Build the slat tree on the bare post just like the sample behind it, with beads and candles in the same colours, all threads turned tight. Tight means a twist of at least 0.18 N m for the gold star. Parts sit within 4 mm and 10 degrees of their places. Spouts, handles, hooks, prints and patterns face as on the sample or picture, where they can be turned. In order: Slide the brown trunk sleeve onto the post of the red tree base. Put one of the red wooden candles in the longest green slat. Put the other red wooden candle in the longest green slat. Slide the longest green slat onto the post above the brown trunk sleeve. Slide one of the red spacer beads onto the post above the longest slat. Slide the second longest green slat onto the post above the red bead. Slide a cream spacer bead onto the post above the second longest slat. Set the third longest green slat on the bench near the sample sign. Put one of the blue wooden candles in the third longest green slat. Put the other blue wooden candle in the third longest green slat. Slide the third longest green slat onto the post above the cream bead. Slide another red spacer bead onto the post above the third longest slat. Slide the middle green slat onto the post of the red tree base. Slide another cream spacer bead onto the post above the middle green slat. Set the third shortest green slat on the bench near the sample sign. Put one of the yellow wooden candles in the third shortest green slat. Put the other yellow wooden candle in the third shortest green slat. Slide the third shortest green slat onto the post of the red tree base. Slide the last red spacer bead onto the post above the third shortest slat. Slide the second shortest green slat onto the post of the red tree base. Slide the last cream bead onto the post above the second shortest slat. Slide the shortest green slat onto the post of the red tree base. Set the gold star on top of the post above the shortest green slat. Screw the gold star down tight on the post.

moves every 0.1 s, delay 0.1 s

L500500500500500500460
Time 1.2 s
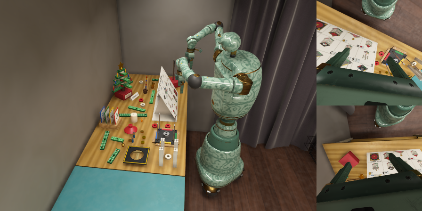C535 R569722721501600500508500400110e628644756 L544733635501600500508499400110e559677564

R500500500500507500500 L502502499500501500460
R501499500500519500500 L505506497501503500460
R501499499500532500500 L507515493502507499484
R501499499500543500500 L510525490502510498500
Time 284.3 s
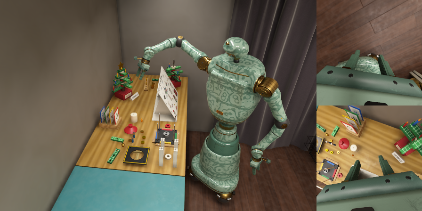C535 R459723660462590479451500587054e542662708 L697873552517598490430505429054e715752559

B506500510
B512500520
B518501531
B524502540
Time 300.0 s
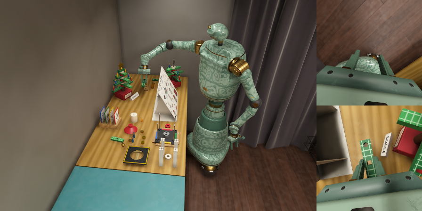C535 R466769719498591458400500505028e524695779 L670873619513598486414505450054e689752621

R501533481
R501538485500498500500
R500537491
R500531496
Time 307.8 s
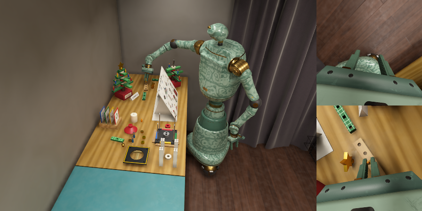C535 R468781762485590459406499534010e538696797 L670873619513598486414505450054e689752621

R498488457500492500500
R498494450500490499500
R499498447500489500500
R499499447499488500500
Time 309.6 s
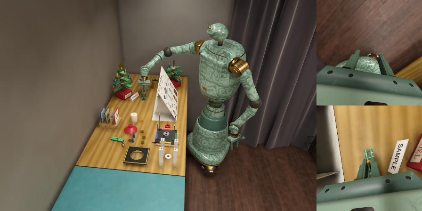C535 R466789707499590456400500502010e521707766 L670873619513598486414505450054e690752621

hold
R500500493
R500500486
R499500484
R499501486
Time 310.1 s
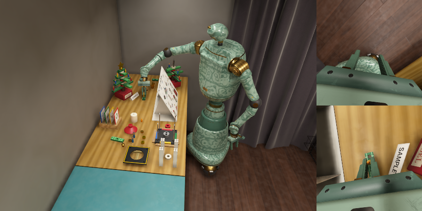C535 R466789703499590456400500502010e520707762 L670873619513598486414505450054e690752621

R500504491
R500506496
R500506499
R500506500
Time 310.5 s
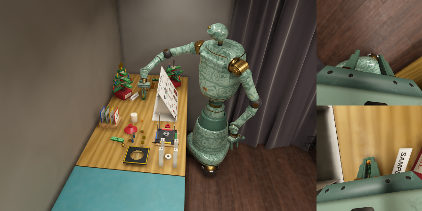C535 R466792700499590456400500502010e520709760 L670873619513598486414505450054e690752621

R500508500
R501511500
R501513500
R500514499
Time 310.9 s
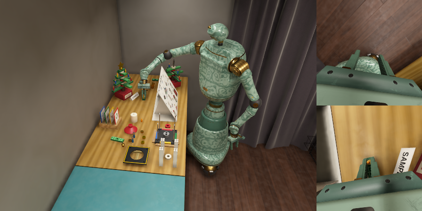C535 R466794700499590456400500502010e520711758 L670873619513598486414505450054e689752621

hold
hold
R501514500
hold
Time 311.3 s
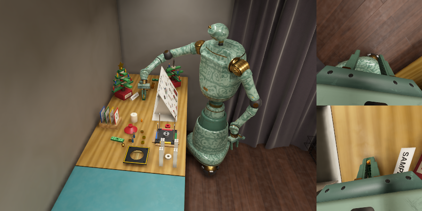C535 R466794700499590456400500502010e520711758 L670873619513598486414504450054e689752621

hold
R500507500
R500501500501500500513
R500500500
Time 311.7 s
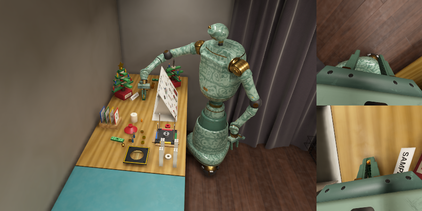C535 R466794700499590456400500502012e520710759 L670873619513598486414505450054e690752621

hold
hold
R501498501
R500492502
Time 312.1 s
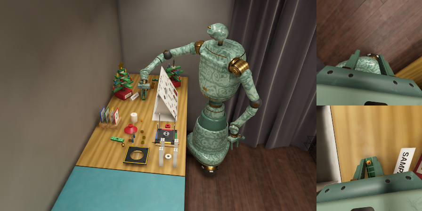C535 R466794700499590456400500502023e520710759 L670873619513598486414505450054e690752621

R500484504
R501474507
R501467510
R501470518500501500500
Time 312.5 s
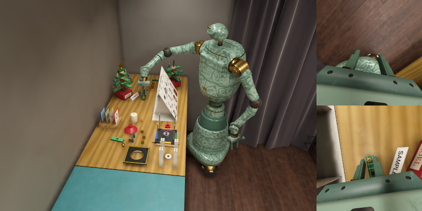C535 R466784703499590456400499502023e520704765 L670873619513598486414505450054e690752621

R502479527500502499500
R501486539500505499500
R501490547499509500505
R501493552500512500500
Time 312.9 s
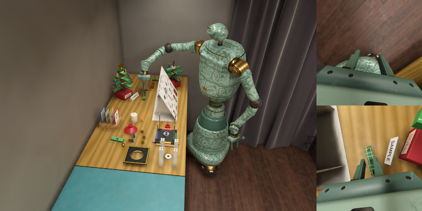C535 R466777718495590456400500510023e524699778 L670873619513598486414505450054e690752621

R501495553500514500500
R501497553500514500500
R501498554500514499500
R501499554500514500500
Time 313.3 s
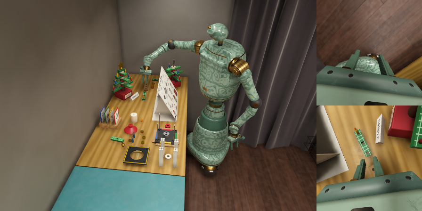C535 R466775741487590458405500530028e533696792 L670873619513598486414505450054e690752621

R501500553500515500500
R501500553500515500500
R501500553500514500500
R501501551500512500500
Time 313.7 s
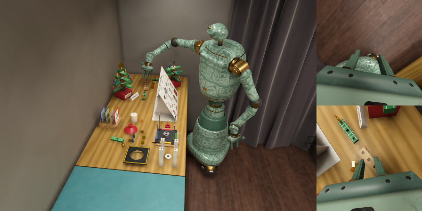C535 R466775764478590462413500550028e541694800 L670873619513598486414505450054e690752621

R501502548500509500500
R501503542500506500500
R502504535500504500500
R501505524
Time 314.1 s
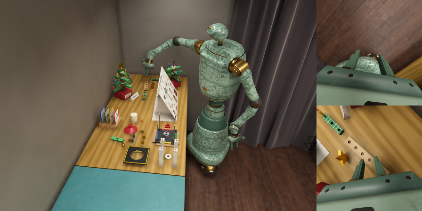C535 R467777782474590464419500558028e544693803 L670873619513598486414505450054e690752621

R500505515
R500504507
hold
hold
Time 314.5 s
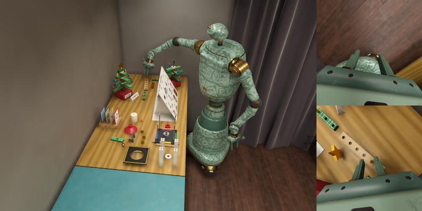C535 R467778786474590464419500559028e544694803 L670873619513598486414505450054e690752621

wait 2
R501506501
R502512503
R502518502
R501521501
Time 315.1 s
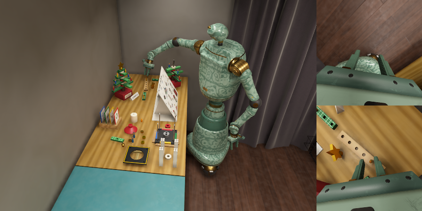C535 R467781787474590464419500559028e543696802 L670873619513598486414505450054e690752621

R500523500e490510490
R500522500
R499517500
R501513500
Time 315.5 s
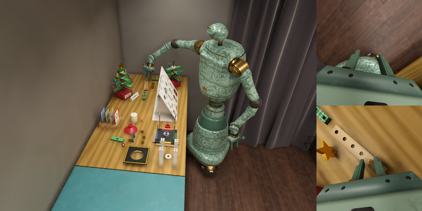C535 R467791787474590464419500558028e539700798 L670873619513598486414505450054e690752621

R500506499
hold
hold
R501500500501500500472
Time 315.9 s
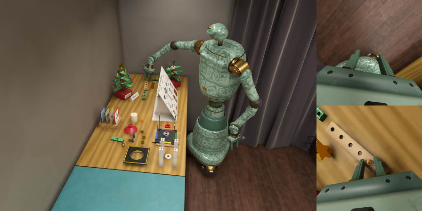C535 R467793786474590464419500559028e539701797 L670873619513598486414505450054e690752621

hold
R500499500500500500500
hold
hold
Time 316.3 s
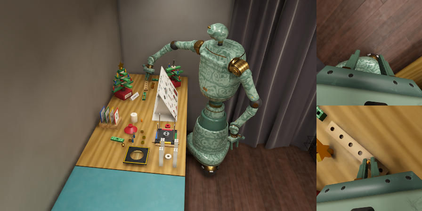C535 R467793786474590465419500558010e539701797 L670873619513598486414505450054e690752621

hold
R500492500
R500483500
R501475498
R501474492500499500500
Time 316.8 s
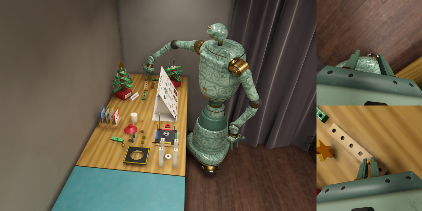C535 R467789786474590465419499559010e541697800 L670873619513598486414505450054e690752621

R499482481500496500500
R498491470500493499500
R498497460500489499500
R499499454500485500500
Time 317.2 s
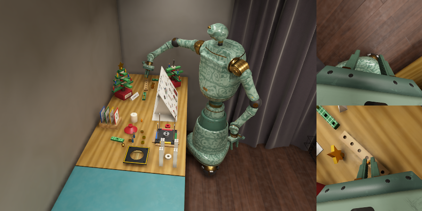C535 R467782777477590463415500553010e540695800 L670873619513598486414505450054e690752621

R500500451499482500500
R500500450499481500500
R499500450500481500500
R499500451500482500500
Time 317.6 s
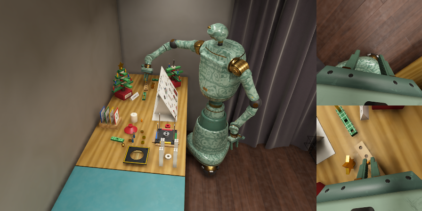C535 R467783756488590458404500529010e534698792 L670873619513598486414505450054e690752621

R500500455500484500500
R500501461500486501500e484502478
R500506468500490501500
R499512476500493500500
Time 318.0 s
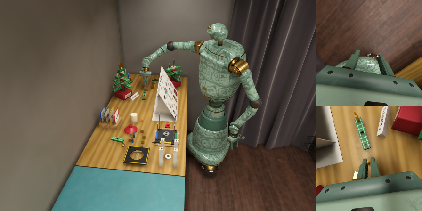C535 R467783738497590456400500506010e528700783 L670873619513598486414505450054e689752621

R500516486
R499514494500498500500
R500508499
hold
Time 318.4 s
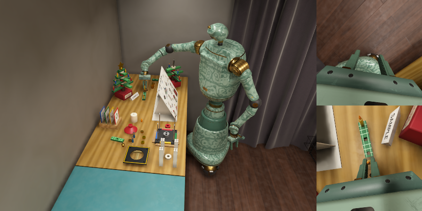C535 R466789733500590456400500501010e525704778 L670873619513598486414505450054e689752621

hold
hold
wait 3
R500500493
R500500486
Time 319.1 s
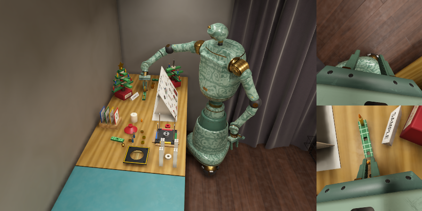C535 R466789732500590456400500501010e525704778 L670873619513598486414505450054e689752621

R500501482
R501501484
R500503491
R500505497
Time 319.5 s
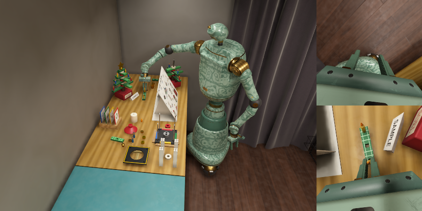C535 R466790726500590457400500501010e524704775 L670873619513598486414505450054e689752621

R500507499
R500507500
R501508500
R501511500
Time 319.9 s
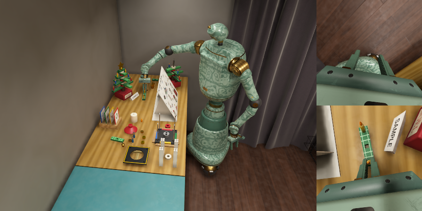C535 R466793726500590456400500501010e524706774 L670873619513598486414505450054e689752621

R501513499500500500500
R501514499
hold
R501515499
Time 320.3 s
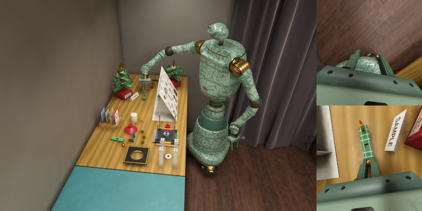C535 R466794726499590456400500501010e524708772 L670873619513598486413504450054e689752621

hold
hold
R501508500
R501502500501500500513
R500500500
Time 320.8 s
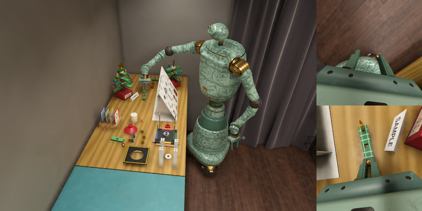C535 R466794726499590456400500501012e524707773 L670873619513598486414505450054e689752621

hold
hold
R501498500
R501493502
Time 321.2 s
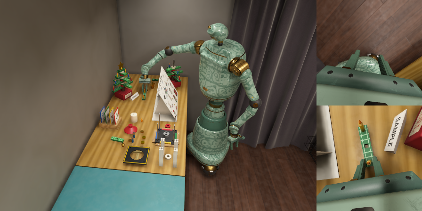C535 R466794726499590456400500501023e524707773 L670873619513598486414505450054e689752621

R500485504
R500475506
R501470505
R500474497
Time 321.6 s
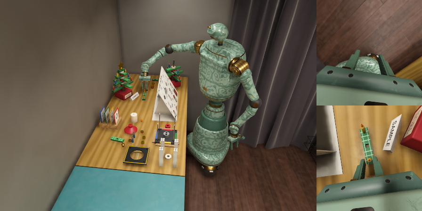C535 R467785728499590456400499502023e525701778 L670873619513598486414505450054e689752621

R500482487500500500522
R500494474
R499504467501500499500
R499514471
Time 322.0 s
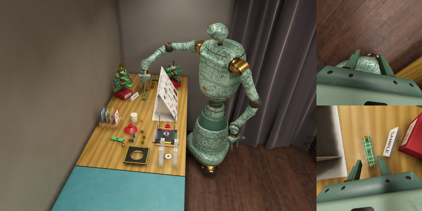C535 R466781718499590457400500502045e523700775 L670873619513598486414505450054e689752621

R500521480501500500500
R500521490
R500515496
R500508499
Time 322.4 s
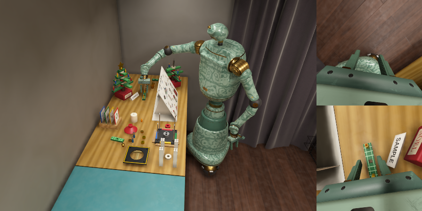C535 R466789713499591458400500502045e521705768 L670873619513598486414505450054e689752621

R500502500
hold
hold
hold
R500504500
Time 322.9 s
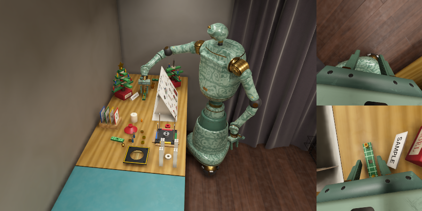C535 R466790713499591458400500501045e521705768 L670873619513598486414505450054e689752621

R500509499
R500515499
R500516500
R500514500
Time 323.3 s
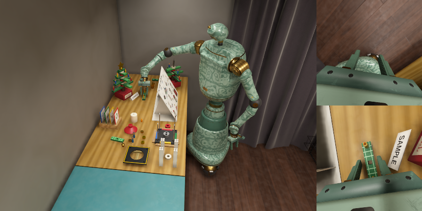C535 R466796712499591458400500501045e522709765 L670873619513598486414505450054e689752621

R500510500
hold
hold
hold
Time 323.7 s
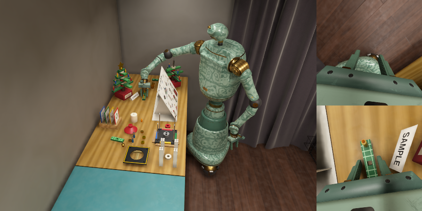C535 R466798712499591458400500501045e522711764 L670873619513598486414505450054e689752621

R500500501500500500460
R500500501500500500460
R500500500500500500464
hold
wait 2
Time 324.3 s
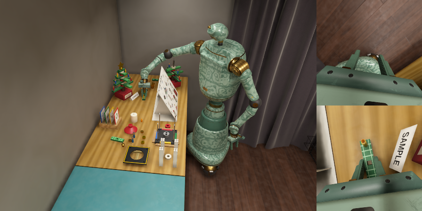C535 R466798712499591458400500501028e522711764 L670873619513598486414505450054e689752621

R501492500
R500481500
R500467500
R501456501500499500500e498471517
R502449501500497500500
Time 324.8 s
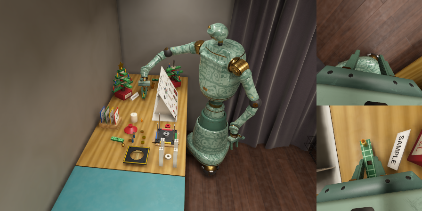C535 R466789712499591458400499502028e521702770 L670873619513598486414505450054e689752621

R502446502500495499500
R503444503500492499500
R503444505500490499500
R504445506500488500500
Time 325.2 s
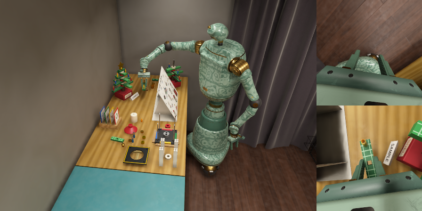C535 R467766713503591458400499493028e522691776 L670873619513598486414505450054e689752621

R504445507500487500500
R505445510500487500500
R506445512500487499500
R508446515500487499500
